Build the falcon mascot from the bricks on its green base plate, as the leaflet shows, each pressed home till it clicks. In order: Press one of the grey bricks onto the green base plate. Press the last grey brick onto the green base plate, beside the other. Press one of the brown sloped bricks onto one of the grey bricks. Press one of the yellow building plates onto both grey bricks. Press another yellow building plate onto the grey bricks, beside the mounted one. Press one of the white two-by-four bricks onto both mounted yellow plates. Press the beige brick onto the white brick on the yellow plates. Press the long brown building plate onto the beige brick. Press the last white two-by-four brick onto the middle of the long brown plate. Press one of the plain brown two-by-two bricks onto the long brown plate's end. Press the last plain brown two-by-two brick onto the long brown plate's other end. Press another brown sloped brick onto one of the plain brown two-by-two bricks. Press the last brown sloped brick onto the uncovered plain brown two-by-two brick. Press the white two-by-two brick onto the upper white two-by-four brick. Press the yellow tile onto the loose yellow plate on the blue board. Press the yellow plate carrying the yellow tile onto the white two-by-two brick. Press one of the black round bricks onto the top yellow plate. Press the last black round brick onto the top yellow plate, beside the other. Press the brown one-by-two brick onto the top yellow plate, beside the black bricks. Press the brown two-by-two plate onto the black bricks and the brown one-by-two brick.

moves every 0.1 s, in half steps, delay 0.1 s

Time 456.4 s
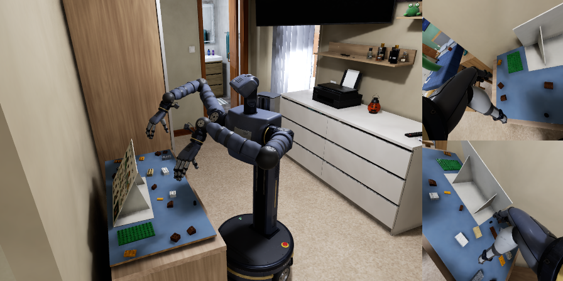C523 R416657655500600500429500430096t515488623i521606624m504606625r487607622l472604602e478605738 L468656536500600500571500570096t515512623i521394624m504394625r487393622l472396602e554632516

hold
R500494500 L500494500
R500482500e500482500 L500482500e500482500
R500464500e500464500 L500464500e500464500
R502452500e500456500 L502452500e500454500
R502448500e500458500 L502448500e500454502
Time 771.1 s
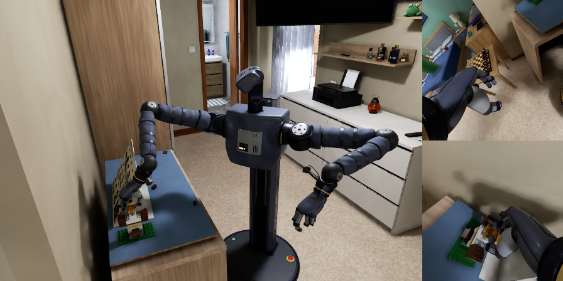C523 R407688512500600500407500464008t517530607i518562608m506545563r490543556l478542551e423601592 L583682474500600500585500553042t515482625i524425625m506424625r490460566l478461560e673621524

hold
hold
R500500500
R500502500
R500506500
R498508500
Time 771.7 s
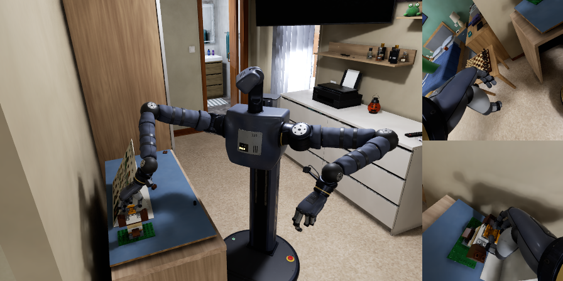C523 R407689512500600500407500464008t517530607i518562608m506545563r490543556l478542551e423602591 L584682474500600500585500553042t515482625i524425625m506424625r490460566l478461560e673621524

R498508500
R500506500
R502506500
R500510500
R500518500
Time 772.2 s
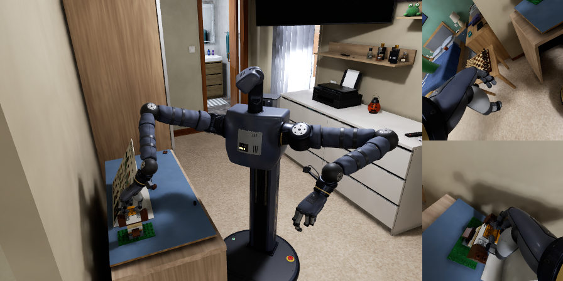C523 R407691512500600500407500464008t517531607i518562608m506545563r490543556l478542551e423603591 L584682474500600500585500553042t515482625i524425625m506424625r490460566l478461560e673621524

R500528502
R500534502
R500534502
R498534502
R498530502
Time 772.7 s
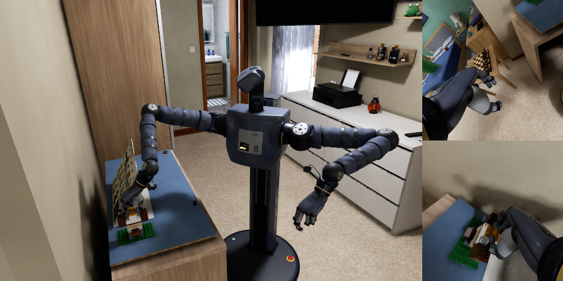C523 R407693512499600499407498465008t517531605i518563606m506545563r490543556l478542551e422604590 L584682474500600500585500553042t515482625i524425625m506424625r490460566l478461560e673621524

R498520502
R498512502
R498506502
R498504502
R498504500
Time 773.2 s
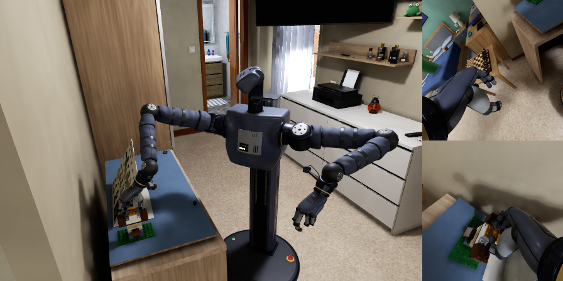C523 R407692512500600500407499464008t517531606i518563607m506545563r490543556l478542551e423603590 L584682474500600500585500553042t515482625i524425625m506424625r490460566l478461560e673621524

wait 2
R500502500t501509496i501490496
R500500500t500503499i500497499
R500498502t500499500i500501500
R500492502t500497500i500502500
R500478500i500503500
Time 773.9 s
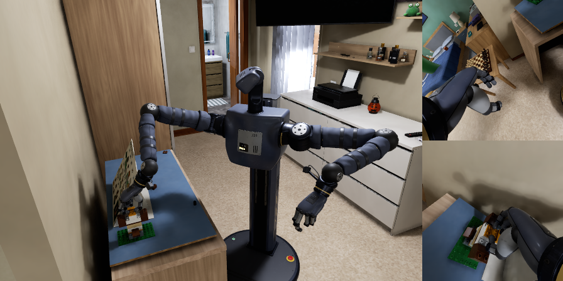C523 R407692512500600500407500464009t517530607i518563608m506545563r490543556l478542551e423603590 L583682474500600500585500553042t515482625i524425625m506424625r490460566l478461560e673621524

R500464500m500500502r500499501l500499501
R500452500m500499506r500500503l500500503
R500450500i500501500r500499504l500499504
R500466500m500500506r500497505l501497504
R500488500t501500500m500500506r500498506l501498505
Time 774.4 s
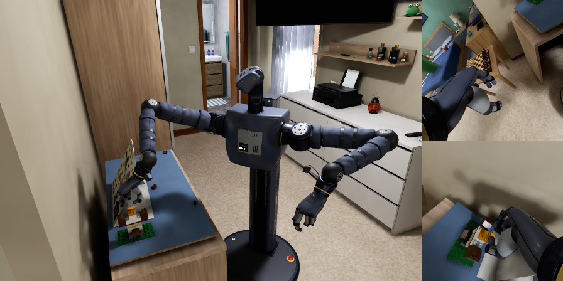C523 R407681512500600500407500465012t517528607i518566608m506544568r490542559l478541554e423599593 L584682474500600500585500553042t515482625i524425625m506424625r490460566l478461560e673621524

Rr500500503
Rr500500502
Rm500500501r500500502
Rt500497504i498504506
Rt500487513i497516515l500500501
Rt501476517i497530516
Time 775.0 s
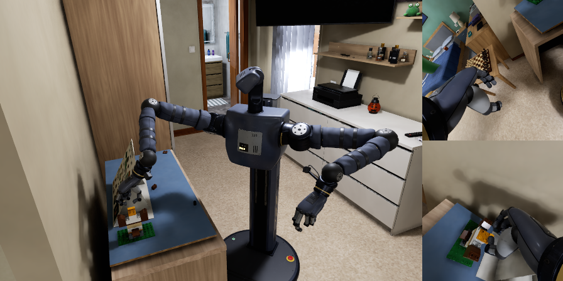C523 R407681512500600500407500464013t518527608i517567609m506543574r490541565l479539559e424598594 L584682474500600500585500553042t515482625i524425625m506424625r490460566l478461560e673621524

Rt500468512i499533508
Rt500474504
Rt497486499
Rt497494498
hold
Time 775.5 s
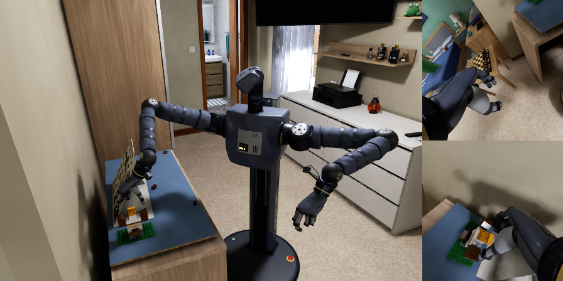C523 R407681512500600500407500464069t517491624i515605624m506543574r490541566l478539559e424598594 L583682474500600500585500553042t515482625i524425625m506424625r490460566l478461560e673621524

R500494500t499507501i500496501
R500464500t500516501i500488501
R500430502t500515501i500488501
R504394506t500512500i500491500
R509374511t500512500i500491500
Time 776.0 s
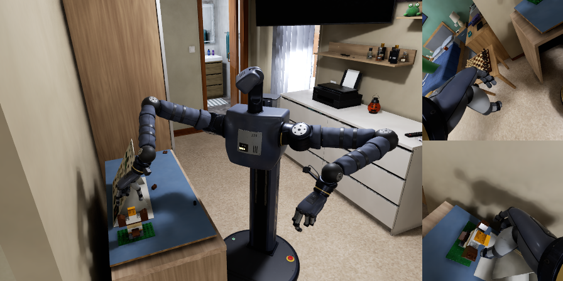C523 R407673512500600500406500465051t515503625i515593626m506543574r490541566l478539559e424595596 L583682474500600500585500553042t515482625i524425625m506424625r490460566l478461560e673621524

R515372521t500513500i500490500
R524386535t500512500i500491500e511470549
R533414546t500503500i500490500
R535446552t500501500i500495500
R531478544t500501500i500494500
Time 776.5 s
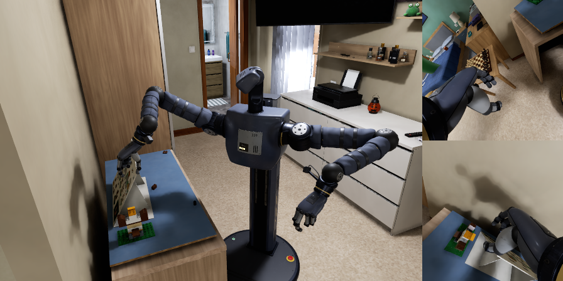C523 R412643519500600500407500464028t515518625i515579626m506543574r490541566l478539559e428586609 L584682474500600500585500553042t515482625i524425625m506424625r490460566l478461560e673621524

R522500533t500499500i500498500
R511506517t501505499i501491498
Rt500502500i500499500
hold
hold
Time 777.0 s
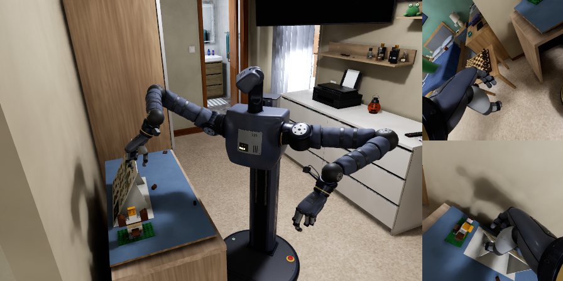C523 R417641526500600500407500464022t515521624i515570625m506543574r490541566l478539559e428586616 L583682474500600500585500553042t515482625i524425625m506424625r490460566l478461560e673621524

B500500499
B500500489
B500500471
R498500504 L496500500 B500500455
B500500448
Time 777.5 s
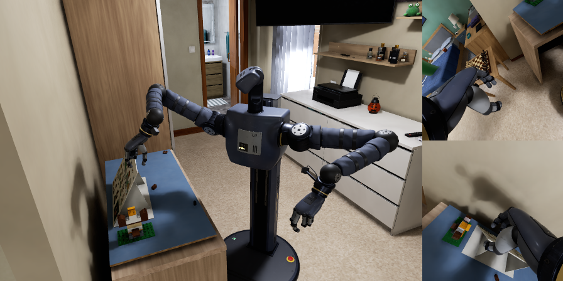C523 R415641531500600501405500468024t515520625i515573626m506543574r490541566l478539559e428586620 L579682473500600500587500549042t515482625i524425625m506424625r490460566l478461560e670621520

B500500452
B500500465
L504500499 B500500485
R503500495500500500500 L506500499
R503500495
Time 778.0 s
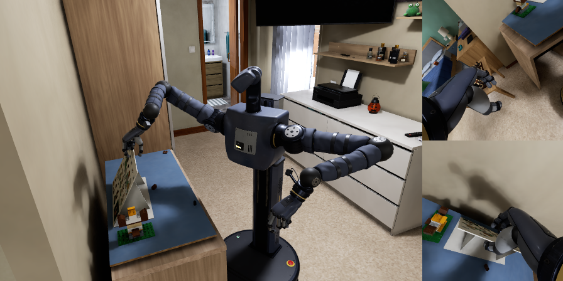C523 R406641553500600500402500482024t515520625i515573626m506543574r490541566l478539559e433586639 L560682471500600500593500536042t515482625i524425625m506424625r490460566l478461560e658621504

hold
hold
hold
R496480528501502504500
R492458560502506510500
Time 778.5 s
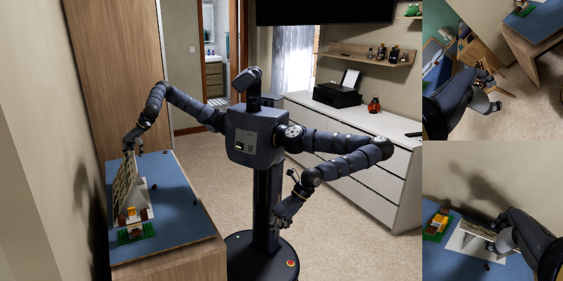C523 R407641552500600500402500481024t515520625i515573626m506543574r490541566l478539559e433586638 L561682471500600500593500537042t515482625i524425625m506424625r490460566l478461560e658621505

R489444591503508514500
R486438612503510514500
R487440625503512514500
R489446630503512512500
R491452632502512510500e501612570
